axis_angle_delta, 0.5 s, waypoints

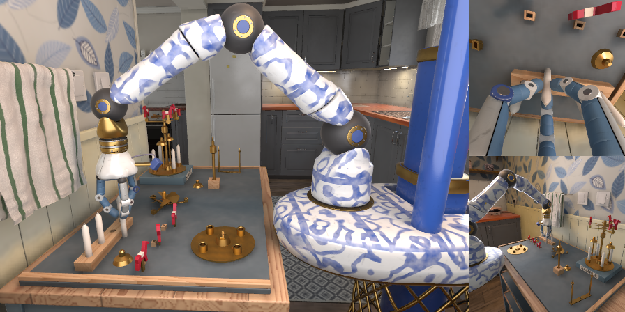R 599 50 900, 1 0 -100, 40 91 0, 12, tips 0 -14 147, 12 7 147, -12 7 147. Camera 321 668 1191, 1 -97 -25, -100 -1 -1

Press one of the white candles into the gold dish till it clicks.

position: -0.1 0.0 2.2; rotation: -0.15 0.46 0.88 0.1; gripper: 0.0; thumb: 0.0 1.3 -0.6; index: -1.7 -1.0 -1.0; middle: 1.7 -1.0 -1.0
